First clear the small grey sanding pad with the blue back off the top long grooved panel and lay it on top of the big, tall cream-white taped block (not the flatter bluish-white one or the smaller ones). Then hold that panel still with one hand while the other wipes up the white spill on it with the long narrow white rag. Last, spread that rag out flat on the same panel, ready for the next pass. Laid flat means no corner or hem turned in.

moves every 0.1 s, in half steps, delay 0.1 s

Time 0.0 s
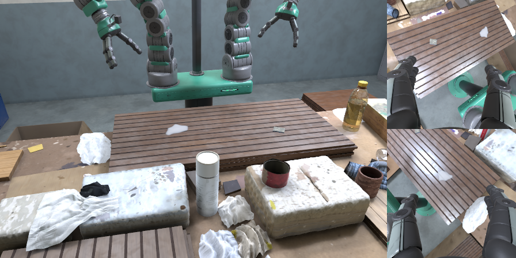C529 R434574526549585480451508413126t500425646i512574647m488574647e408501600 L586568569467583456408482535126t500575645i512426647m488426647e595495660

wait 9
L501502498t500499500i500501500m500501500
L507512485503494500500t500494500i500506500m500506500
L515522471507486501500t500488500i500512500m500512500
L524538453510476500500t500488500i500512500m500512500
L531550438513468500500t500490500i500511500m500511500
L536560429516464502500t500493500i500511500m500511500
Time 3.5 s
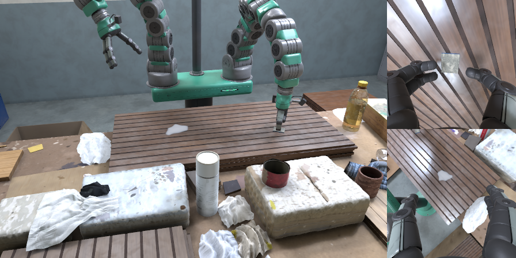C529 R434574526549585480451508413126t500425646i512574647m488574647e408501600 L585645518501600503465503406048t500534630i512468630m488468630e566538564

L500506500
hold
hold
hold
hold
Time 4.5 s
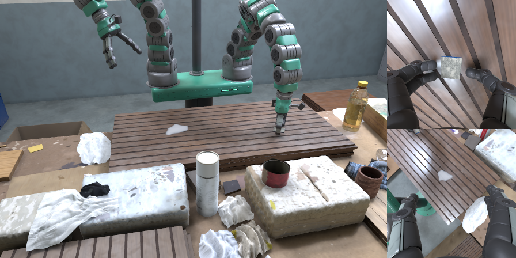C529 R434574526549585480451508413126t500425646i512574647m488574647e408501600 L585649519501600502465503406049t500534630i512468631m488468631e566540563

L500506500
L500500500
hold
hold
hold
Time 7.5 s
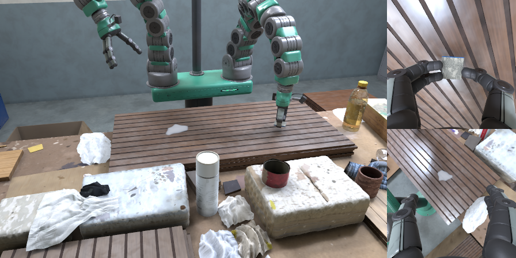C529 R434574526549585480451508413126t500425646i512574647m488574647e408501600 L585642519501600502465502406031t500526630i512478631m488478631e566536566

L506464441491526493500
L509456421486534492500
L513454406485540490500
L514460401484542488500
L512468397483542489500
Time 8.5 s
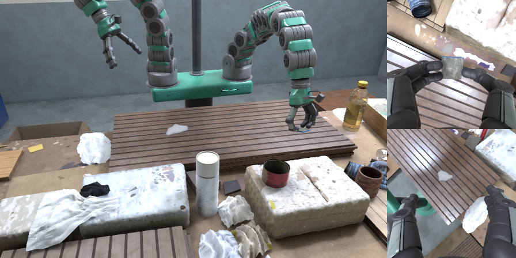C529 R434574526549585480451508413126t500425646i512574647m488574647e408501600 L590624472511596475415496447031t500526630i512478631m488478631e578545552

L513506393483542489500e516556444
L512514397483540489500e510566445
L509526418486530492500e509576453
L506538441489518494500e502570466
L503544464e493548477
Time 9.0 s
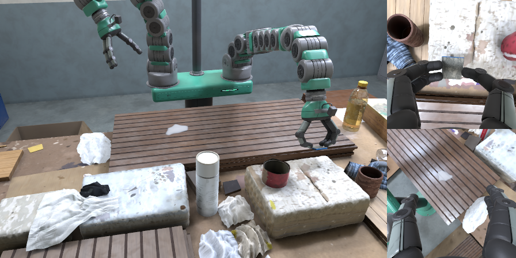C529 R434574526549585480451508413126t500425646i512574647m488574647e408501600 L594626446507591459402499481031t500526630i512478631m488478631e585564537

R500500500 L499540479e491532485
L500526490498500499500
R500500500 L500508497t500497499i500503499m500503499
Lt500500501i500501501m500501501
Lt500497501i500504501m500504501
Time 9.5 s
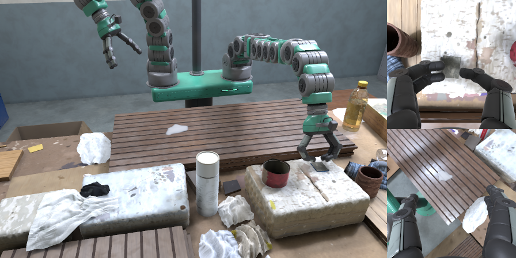C529 R434574525549585480451508413126t500425646i512574647m488574647e408501600 L594634440507590457401500484024t500522628i512481630m488481630e584572533

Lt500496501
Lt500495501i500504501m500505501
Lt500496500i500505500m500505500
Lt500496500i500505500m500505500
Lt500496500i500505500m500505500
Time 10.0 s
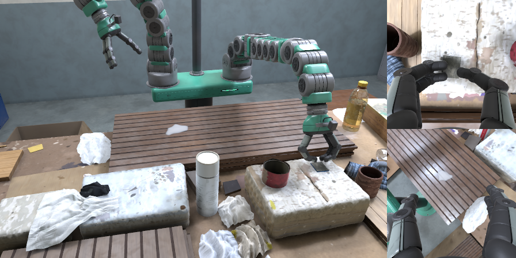C529 R434574526549585480451509413126t500425646i512574647m488574647e408501600 L595633440507590457401500484013t500517629i512487631m488487631e584572533

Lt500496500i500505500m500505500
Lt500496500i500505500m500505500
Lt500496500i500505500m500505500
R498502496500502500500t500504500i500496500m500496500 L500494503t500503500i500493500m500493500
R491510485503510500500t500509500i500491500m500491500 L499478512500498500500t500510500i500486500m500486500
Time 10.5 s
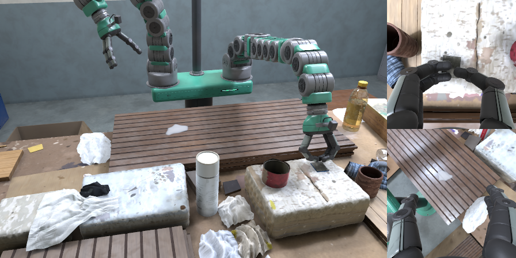C529 R434574525549585480451508413126t500425646i512574647m488574647e408501600 L595633440507590457401500484000t500511630i512494631m488494631e584571534

R486518476507520501500t500512500i500488500m500488500 L497466526501496498500t500516500i500482499m500482499
R481524470507524501500t500510500i500489500m500489500 L502472542t500518500i500481500m500481500e494426536
R476524466507526501500t500508500i500489500m500489500 L506478553501496498500i500486500m500485500e495424545
R476524463507528501500t500506500i500489500m500489500 L509486560501494498500t500508500
R475528460509532502500t500506500i500489500m500489500 L509488566501494498500
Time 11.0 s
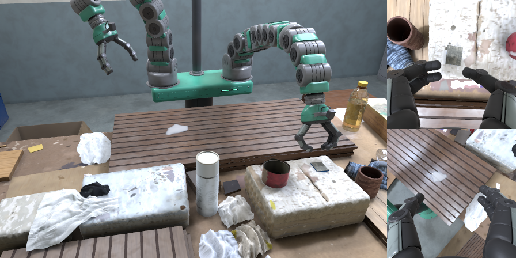C529 R429579518545586477435514425101t500440646i512557647m488557647e409502593 L595627450510590457402501481043t500531630i512471631m488471631e581552544

R474534459510534503500t500506500i500489500m500489500 L513492577i500498500
R470538454512538501500t500507500i500489500m500489500 L514496585504496498500
R466540450512544501500t500508500i500489500m500489500 L514498595504492498500
R463544450513548503500t500508500i500489500m500489500 L516500602502492497500
R465546454514548501500t500509500i500490500m500490500 L519504609502492497500
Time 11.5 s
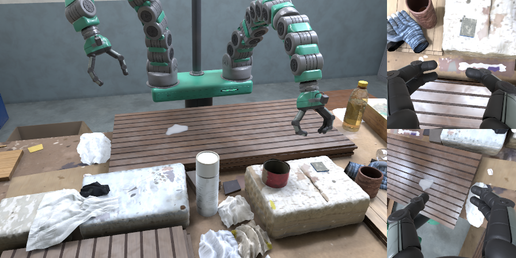C529 R421589505535590473413520455075t500449646i512542647m488542647e411506581 L599625473513590458403503475048t500533630i512468631m488468631e576534560

R465546457513548503500t500509500i500495500m500495500 L519510609505492497500
R462544460513550503500t500509500i500496500m500496500 L516516606505492497500
R463546466513550503500t500509499 L516520606504492498500
R467546471515550504500t500503499i500495499m500495499 L517526605504492498500
R469544475515550504500i500499500m500499500 L516526602504492495500
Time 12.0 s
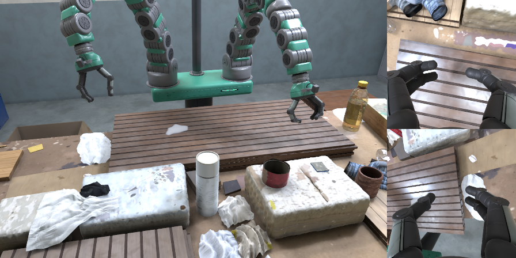C529 R411602495522594474403523500055t500462646i512534647m488534647e415512567 L604630503519590460405506468048t500533630i512468631m488468631e573525577

R472542478513550503500t500501500i500499500m500499500 L515532604504492495500
R474544485513548503500t500509499i500495499m500495499 L515534598502492497500
R476544489514548501500t500503500i500501500m500501500 L511544580504494498500
R478544493516550502500t500502500 L508550555
R481544495516550502500 L506548528503498500500
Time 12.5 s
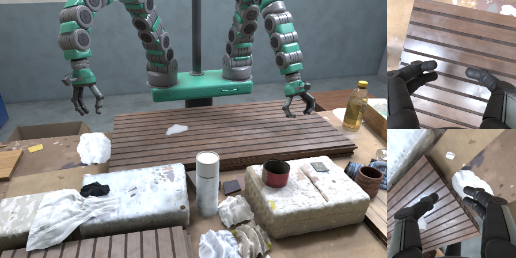C529 R403614491510598480413518546046t500467645i512530646m488530646e419519556 L607640528524590463408509463048t500533630i512468631m488468631e573527586

R484544498514548501500 L503538510
R489540501513548503500 L499522502
R491538505513548503500
R494538508516548502500
R494540508514546501500
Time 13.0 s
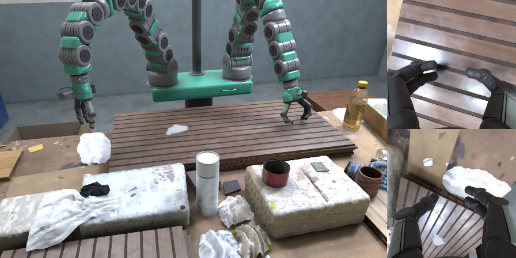C529 R400626491501600492443507582050t500466645i512533647m488533647e421527547 L608646530524590464408509462048t500533630i512468631m488468631e573530584

R497544508513540500500
R497550508510532500500
R498560503
R499568502502504501500
R500574503
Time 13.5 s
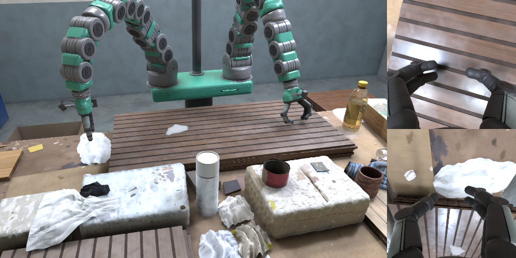C529 R399639493500600501467499594050t500466645i512533647m488533647e420537541 L608646530524590464408509462048t500533630i512468631m488468631e573530584

R499572502
R500560500
R500542500
R501518498
hold
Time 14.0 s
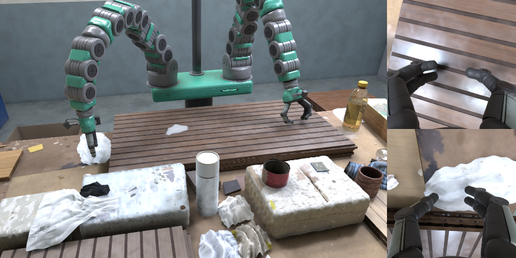C529 R399655493500600502467498594050t500466645i512533647m488533647e419545537 L608646530524590464408509462048t500533630i512468631m488468631e574530584

hold
R498500499
hold
hold
R502502501
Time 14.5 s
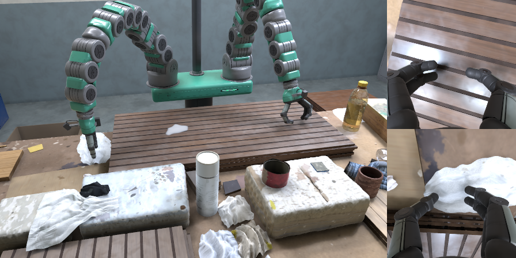C529 R399655493499600501467499594050t500466645i512533647m488533647e419546537 L608646530524590464408509462048t500533630i512468631m488468631e574530584

R502506504
R502508504498500499500
R500510503
R500510503
R502510501
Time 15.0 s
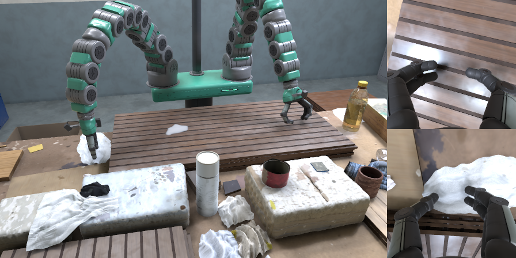C529 R399657493500600500467500594050t500466645i512533647m488533647e419546537 L608646530524590464408509462048t500533630i512468631m488468631e574530584

R502510501
R500512500
R499512502
R499510502
R500500500
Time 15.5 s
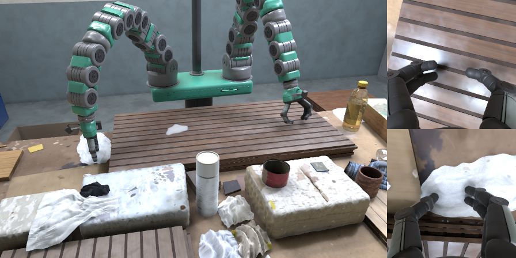C529 R399659494500600500467500594049t500466645i512533646m488533646e419548537 L608646530524590464408509462048t500533630i512468631m488468631e574530584

hold
hold
hold
hold
hold
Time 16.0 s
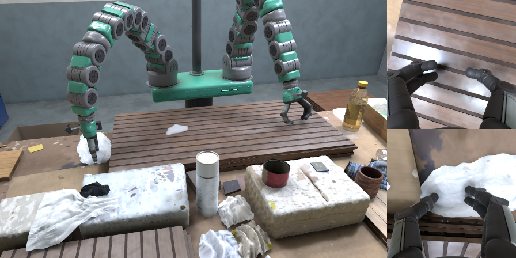C529 R399659494500600500467500594050t500466645i512533647m488533647e419548537 L608646530524590464408509462048t500533630i512468631m488468631e574530584

R500502500
R500504500t500502500i500497500m500497500
Rt500505500i500495500m500495500
hold
Rt500505500i500495500m500495500
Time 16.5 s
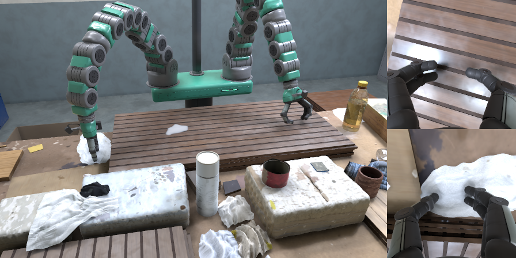C529 R399659494500600501467499594045t500468645i512531647m488531647e419548537 L608646530524590464408509462048t500533630i512468631m488468631e574530584

Rt500505500i500495500m500495500
Ri500495500m500495500
Rt500504500i500495500m500495500
Rt500504500i500495500m500495500
Rt500504500i500495500m500495500
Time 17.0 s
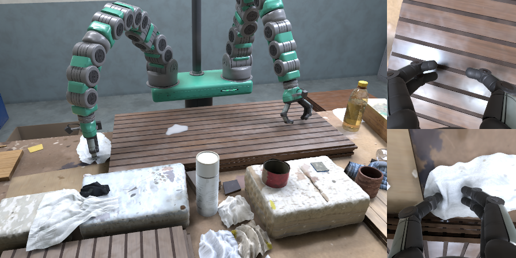C529 R399659494500600501467499594035t500474645i512526647m488526647e419548537 L608646530524590464408509462048t500533630i512468631m488468631e574530584

Rt500504500i500495500m500495500
Rt500504500i500495500m500495500
Rt500504500i500495500m500495500
Rt500504500i500495500m500495500
Rt500504500i500496500m500495500
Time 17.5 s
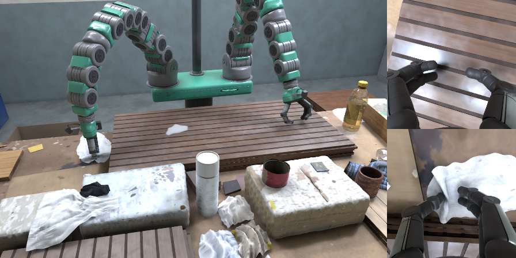C529 R399659493500600500467500594021t500480645i512518646m488518646e419548537 L608646530524590464408509462048t500533630i512468631m488468631e574530584

Rt500504500i500496500m500495500
Rt500504500i500496500m500496500
Rt500504500i500496500m500496500
Rt500504500i500496500m500496500
Rt500504500i500496500m500496500
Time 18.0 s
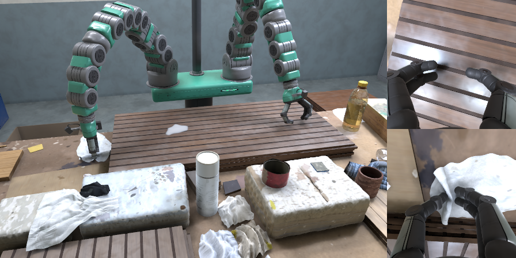C529 R399659493500600500467500594010t500486645i512513646m488512646e418548537 L608646530524590464408509462048t500533630i512468631m488468631e574530584

Rt500504500i500496500m500496500
Ri500496500m500496500
Rt500504500i500496500m500496500
Ri500496500m500496500
Rt500504500i500496500m500496500
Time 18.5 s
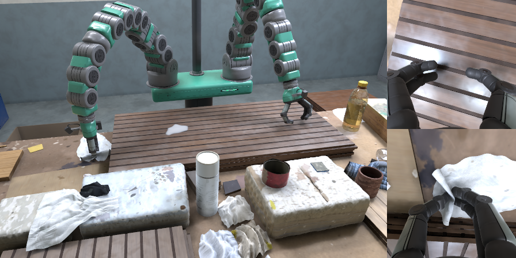C529 R399659493500600500467500594000t500491645i512507646m488507646e418548537 L608646530524590464408509462048t500533630i512468631m488468631e574530584

Ri500496500m500496500
Rt500504500i500495500m500495500
Rt500500501i500495500m500495500
Rt500504498i500497498m500496498
Rt500512494i500490495m500490495
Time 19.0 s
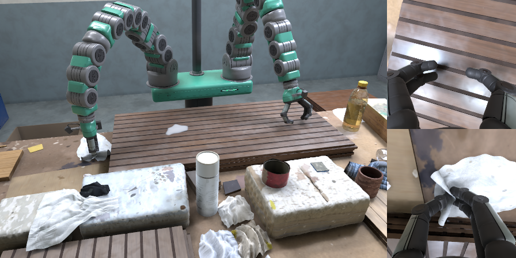C529 R399659494500600500467500594000t500491646i512505648m488505648e419548537 L608646530524590464408509462048t500533630i512468631m488468631e574530584

Rt500520490i500485492m500485492
Rt500521489i500484492m500483492
hold
R499502502
R499494502
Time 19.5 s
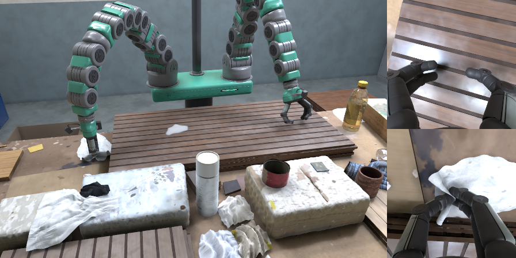C529 R399659493500600500467500594000t500493645i512503646m488504647e418548537 L608646530524590464408509462048t500533630i512468631m488468631e574530584

R500482500
R500458500
R500440500
R500456500
hold
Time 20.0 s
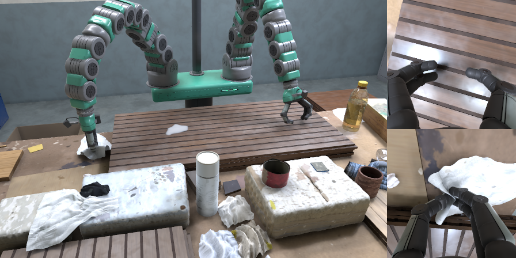C529 R399650494500600500467500594000t500493645i512503646m488504647e420541540 L608646530524590464408509462048t500533630i512468631m488468631e574530584

hold
hold
R502488501499494502500 L500504500
R503472502496486502500 L500510500
R506456505495476503500 L503512500
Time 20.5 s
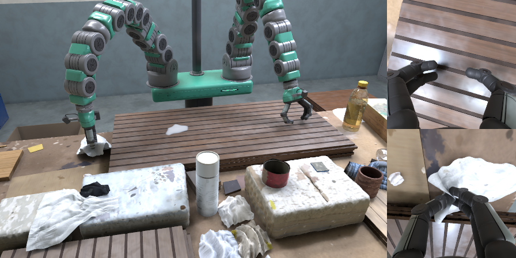C529 R399647494499600499464500593000t500493645i512503646m488504647e421539541 L608647530524590464408509462048t500533630i512468631m488468631e574530583

R507446508493470505500 L503510500
R508438509491466505500 L500510500
R508436509489464507500 L500510500
R508434509489464507500
R510434510491464505500
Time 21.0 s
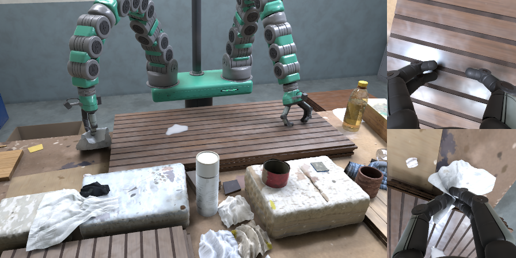C529 R401632496495599490438505578000t500493645i512503646m488504647e426525552 L608649530524590464408509462048t500533629i512468631m488468630e575532582

R507438511491466505500
R508436509491466505500
R510436510491464505500
R511442511491464505500
R518452519489464507500
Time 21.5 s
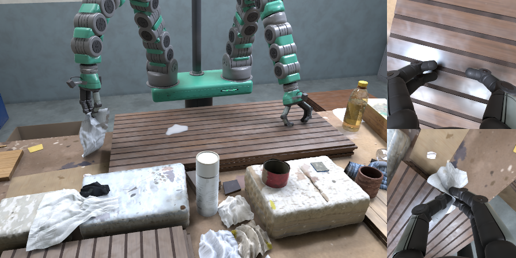C529 R404615499496598479416507553000t500493645i512503646m488504647e428513565 L608649530524590464408509462048t500533629i512468631m488468630e575532582

R525464527489464507500
R534480537492464504500 Lm500501501
R539486541491464505500 Lt500501501
R546502541492466504500
R549516538493470502500
